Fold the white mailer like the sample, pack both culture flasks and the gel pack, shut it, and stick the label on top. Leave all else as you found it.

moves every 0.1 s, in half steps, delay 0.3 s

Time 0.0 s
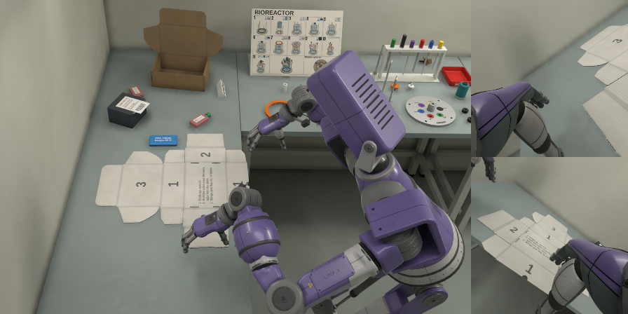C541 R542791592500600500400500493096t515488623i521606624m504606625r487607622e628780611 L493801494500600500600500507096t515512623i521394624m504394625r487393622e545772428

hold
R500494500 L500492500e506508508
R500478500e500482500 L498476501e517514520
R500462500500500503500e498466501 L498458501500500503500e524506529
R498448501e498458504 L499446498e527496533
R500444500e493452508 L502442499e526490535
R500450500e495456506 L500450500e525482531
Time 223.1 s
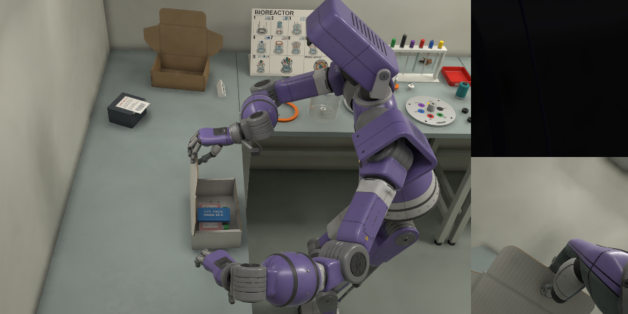C541 R484759540447584497416446494003t515533624i521552626m504552626r487553622e539752615 L503765438491598516553518417096t515512623i521396625m504394625r487393622e577747441

R528528502499500530500t505528486i501484492m502488493r501493497
R524534504498500528500t505527487i503483492
R518536502498502524500m499487493r501492496
R514540501498502522500t504520492i502486494m498488495r501494497
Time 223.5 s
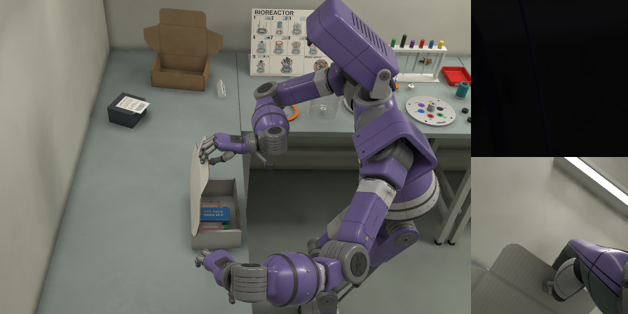C541 R491762540428569495431428495000t514540623i517552624m505552625r488554622e542758619 L504765438490598516553518417096t515512623i521396625m504394625r487393622e577747441

R512546499500500518500t501507498i500495498m498496498r500498499e516520503
R512548499499500516500t500499500i497500499m500500499r500500501
R508544499t500498500i497501500m501501500r500502500
R506540499500500502500t500498500i498501500m501501500r500502500
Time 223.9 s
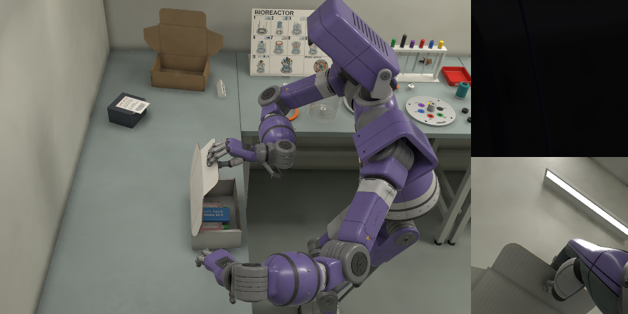C541 R496765541416553494447415496000t514541622i521553625m505553626r488554622e547763620 L504765438490598515553518417096t515512623i521396625m504394625r487393622e577747441

R506540501t500498500i499502500m501501500r500503500
R506540501t500494500i499505499m501505499r500507500
R504544500t501487500i500512499m500510499r501508499e508510497
R500544500t501487500i502509500m499511498r500508499
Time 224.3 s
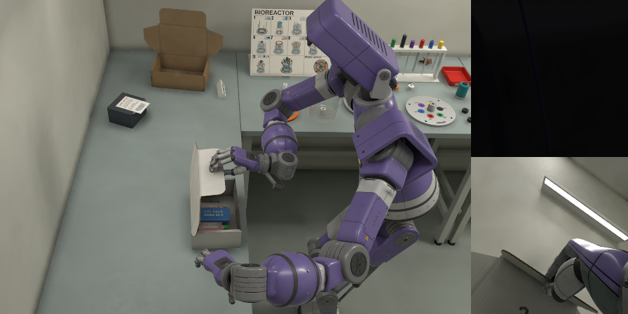C541 R498772541412548493452412497005t514537623i517556625m506557627r488556622e550767621 L504765438490598516553518417096t515512623i521396625m504394625r487393622e577747441

R496540500t501492501m499507498r500507500
R494538501t500500501m498501498r499504500
R492536499i502497500m498498498
R488534499m498496499r500501500
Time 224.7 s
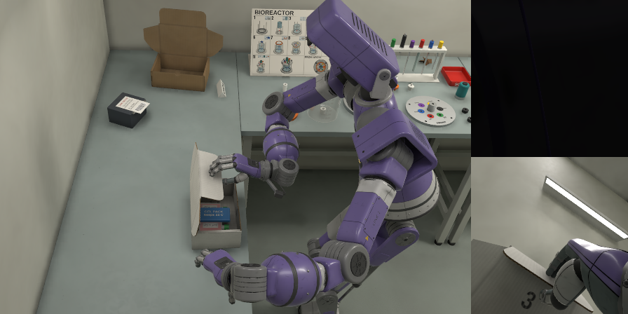C541 R499779541412548493452412497032t515524623i518569625m506573626r488567622e552769620 L504765438490598516553518417096t515512623i521396625m504394625r487393622e577747441

R484528499i502493499m499496500
R480524500m500497501
R478520500i501493499
R480516500
